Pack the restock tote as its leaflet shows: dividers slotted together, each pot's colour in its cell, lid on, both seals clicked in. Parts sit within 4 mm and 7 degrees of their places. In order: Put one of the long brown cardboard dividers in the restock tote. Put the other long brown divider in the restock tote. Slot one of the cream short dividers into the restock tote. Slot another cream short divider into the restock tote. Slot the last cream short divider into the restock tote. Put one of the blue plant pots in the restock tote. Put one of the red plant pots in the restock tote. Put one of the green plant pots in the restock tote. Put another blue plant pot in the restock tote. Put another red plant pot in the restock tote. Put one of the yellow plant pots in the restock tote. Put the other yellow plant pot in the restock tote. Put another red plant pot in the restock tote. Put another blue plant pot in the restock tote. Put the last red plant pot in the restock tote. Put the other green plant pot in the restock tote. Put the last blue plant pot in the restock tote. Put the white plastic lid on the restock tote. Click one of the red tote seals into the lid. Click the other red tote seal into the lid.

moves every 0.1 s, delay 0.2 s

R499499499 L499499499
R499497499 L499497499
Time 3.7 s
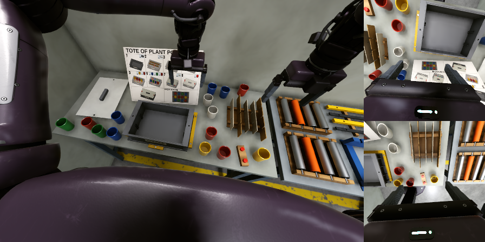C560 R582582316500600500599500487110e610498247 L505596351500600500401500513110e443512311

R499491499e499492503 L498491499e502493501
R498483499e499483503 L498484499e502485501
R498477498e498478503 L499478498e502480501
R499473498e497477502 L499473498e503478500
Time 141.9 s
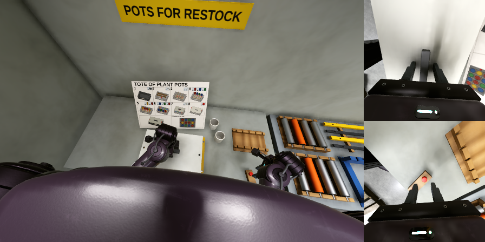C559 R592668275499600501561500579034e545615200 L486666302500600500514500599045e428620235

L470492503
L459494504
L455497504
L455499504
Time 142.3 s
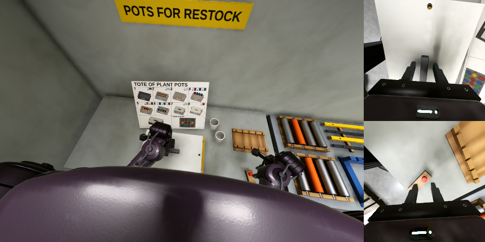C559 R592668275499600501561500579034e545615200 L479663303500600500514500599045e426619232

L456500505501500501500
L464500504e505497489
L475500502
L486500501
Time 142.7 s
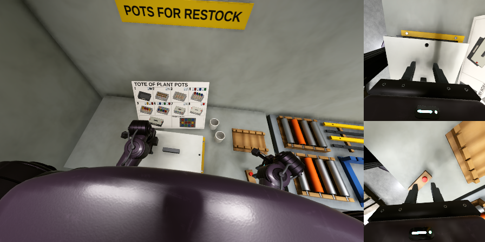C559 R592668275499600501561500579034e545615200 L460662305500600500514500599045e429617222

hold
L499499499
hold
hold
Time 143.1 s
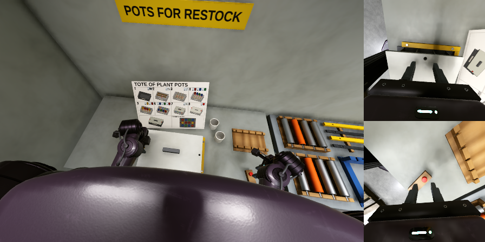C559 R592668275499600501561500579034e545615200 L452662306500600500514500599045e431617220

hold
Re510501498
hold
Re516501498
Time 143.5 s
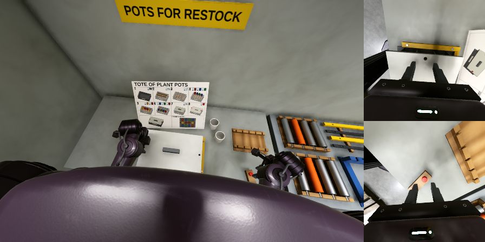C559 R592668275499600501561500579034e545615200 L452662306500600500514500599045e431617220

R500500499
R500506500499500500500e508501502
R500514500499500499500e499502505
R500525500
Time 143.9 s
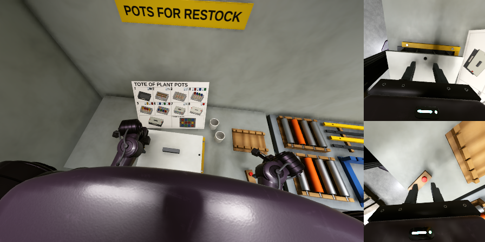C559 R592668275499600500561500579034e551615199 L452662306500600500514500599045e430617220

R499532500
R499523500
Re497502508
R500500498500500500466
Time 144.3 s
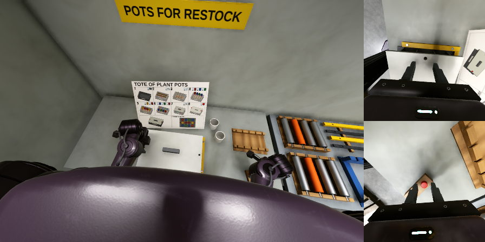C559 R592680275500600500561500579034e544617205 L452662306500600500514500599045e431617220

R500501499
R500504499
R500503499
hold
